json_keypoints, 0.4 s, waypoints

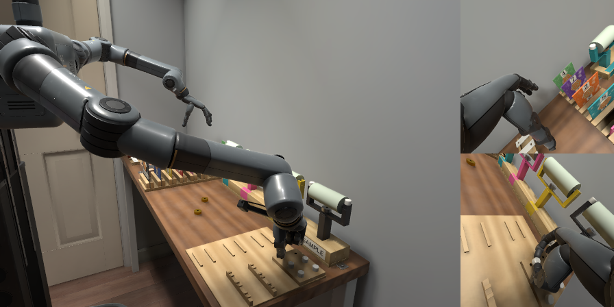R 642 -408 28, -1 0 -100, 71 71 0, 2, tips 17 32 107, 25 57 109, 6 44 64, -13 42 57. L 565 361 208, 0 0 -100, -100 -2 0, 96, tips 17 13 122, 29 -106 123, 6 -107 125, -18 -107 121. Base. Camera 325 -980 476, 28 92 -29, 96 -28 2
{"right": {"points": [643.3, -408.8, 147.9, 634.4, -416.2, 28.0, 650.0, -400.7, 27.8], "thumb": [16.6, 31.9, 107.1], "index": [24.8, 56.7, 109.1], "middle": [5.6, 44.1, 64.2], "ring": [-13.5, 41.9, 57.2]}, "left": {"points": [565.1, 361.0, 328.0, 506.9, 359.3, 208.1, 622.9, 361.9, 207.9], "thumb": [16.9, 12.6, 122.0], "index": [29.1, -106.0, 123.5], "middle": [5.6, -106.9, 124.6], "ring": [-18.0, -107.0, 121.0]}, "base": [0.0, 0.0, 0.000]}

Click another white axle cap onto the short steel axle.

{"right": {"points": [650.8, -305.0, 250.0, 640.9, -309.5, 130.1, 658.0, -299.1, 129.9], "thumb": [18.2, 38.5, 104.9], "index": [23.9, 49.0, 104.6], "middle": [5.6, 44.1, 64.0], "ring": [-13.2, 41.2, 57.6]}, "left": {"points": [564.7, 361.2, 328.0, 506.5, 359.5, 208.1, 622.5, 362.1, 207.9]}}
